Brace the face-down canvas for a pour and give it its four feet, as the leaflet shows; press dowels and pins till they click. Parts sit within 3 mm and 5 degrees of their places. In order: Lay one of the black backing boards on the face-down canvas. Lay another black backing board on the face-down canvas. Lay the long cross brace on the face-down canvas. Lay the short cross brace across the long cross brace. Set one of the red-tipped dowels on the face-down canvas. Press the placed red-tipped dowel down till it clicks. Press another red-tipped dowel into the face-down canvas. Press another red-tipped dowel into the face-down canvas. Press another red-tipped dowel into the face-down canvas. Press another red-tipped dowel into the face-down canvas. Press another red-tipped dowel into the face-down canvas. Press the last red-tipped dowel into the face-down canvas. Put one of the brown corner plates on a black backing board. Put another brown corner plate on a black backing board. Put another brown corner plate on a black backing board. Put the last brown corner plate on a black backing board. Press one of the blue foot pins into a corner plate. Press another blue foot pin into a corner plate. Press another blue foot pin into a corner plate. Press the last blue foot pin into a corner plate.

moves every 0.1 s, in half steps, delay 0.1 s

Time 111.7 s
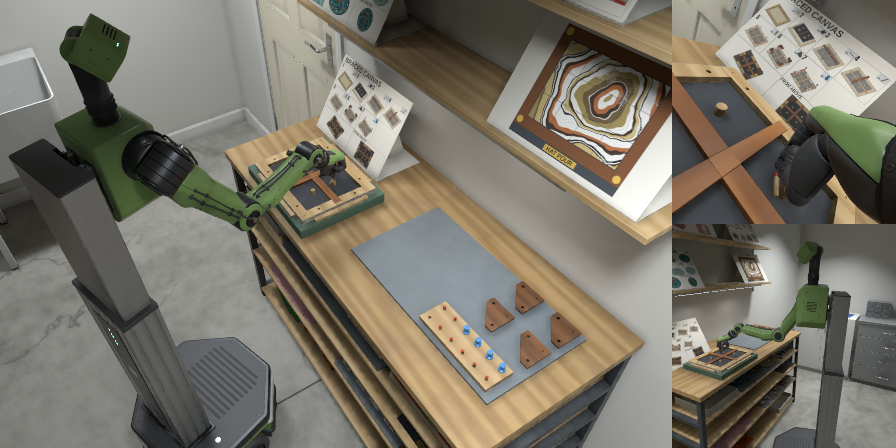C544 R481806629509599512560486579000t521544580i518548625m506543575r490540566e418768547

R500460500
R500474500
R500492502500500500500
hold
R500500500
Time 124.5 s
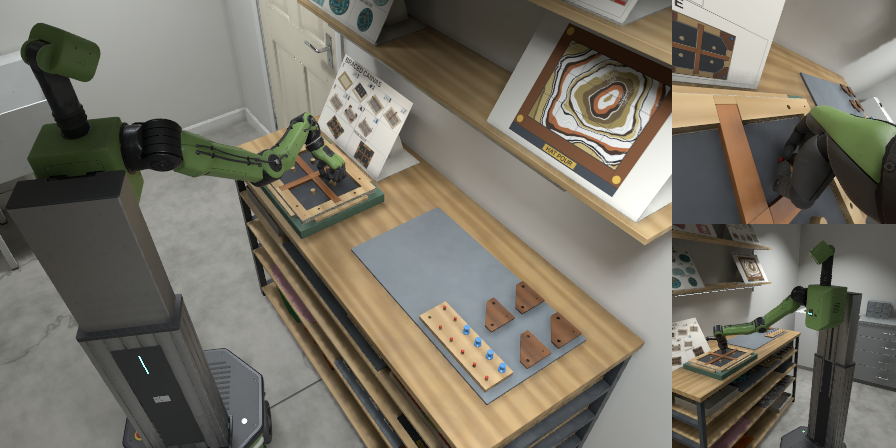C544 R480810625490598484593503462000t518535606i519554608m506543569r490540561e434752573

R500482500
R500486500
hold
hold
R499488498499500498500
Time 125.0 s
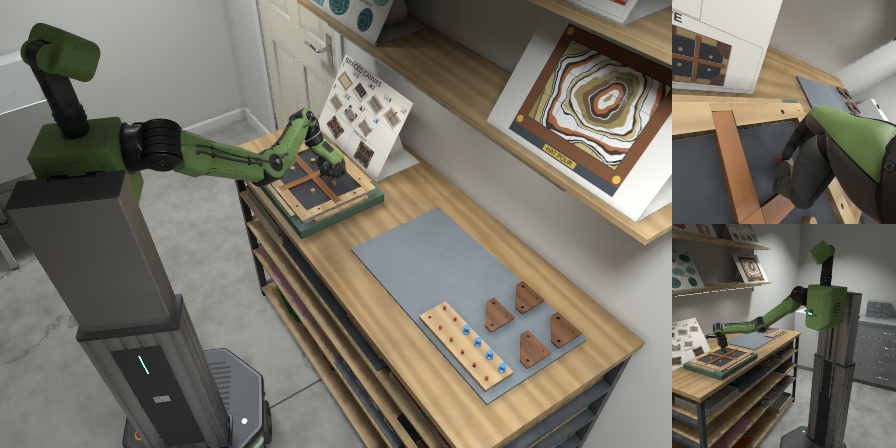C544 R480807625490598483593503462000t518535606i519554608m506544567r490541560e435752573

R500474500
R500460500497500499500
R500448500496500498500
R500434500502500492500
R502426499507498486500
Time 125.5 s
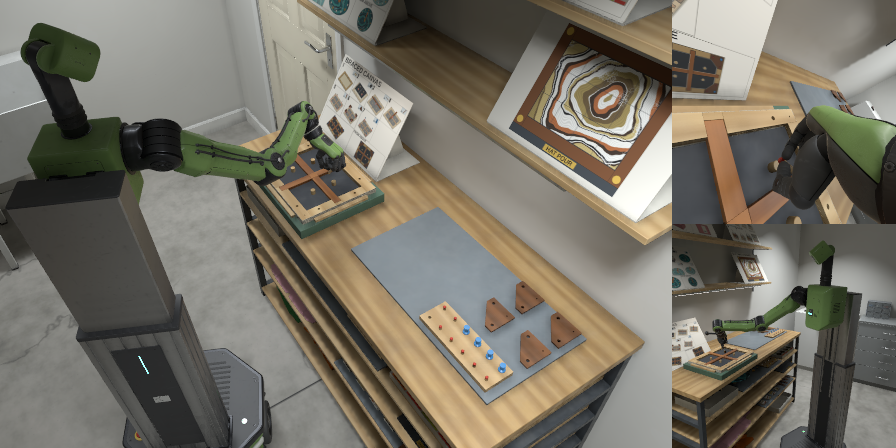C544 R480799625492598482593501462000t518535606i519554608m506544567r490541560e437750572

R499436496513492479500
R499454496518488476500
R515486497513480479500t500503499m500500501
R532512500506472484500
R543528502503468486500t500502499
